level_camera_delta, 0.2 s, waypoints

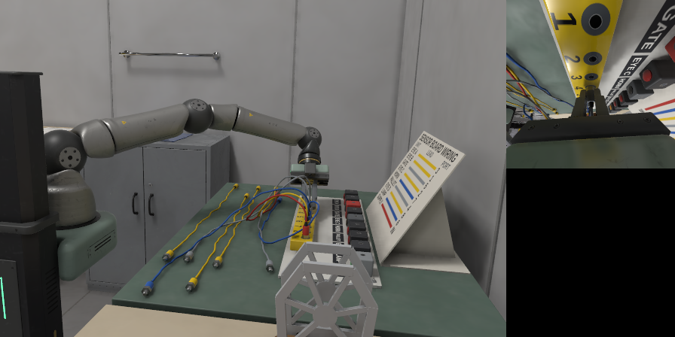R 171 356 1215, -4 75 -65, 100 -1 -7, 14. Base. Camera 413, 1 21 98, 100 -3 0

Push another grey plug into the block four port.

R500500500499500500486 B500500500
